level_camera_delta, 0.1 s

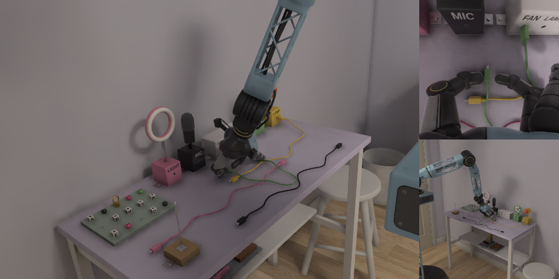R 9 614 1140, -26 88 40, 74 -8 66, 21, tips 0 -23 158, 30 124 157, 0 21 160, -30 123 159. Camera 625, -3 40 91, 100 9 0

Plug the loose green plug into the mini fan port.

R499507499500500500491t500504500i500501500m500494500r500502499
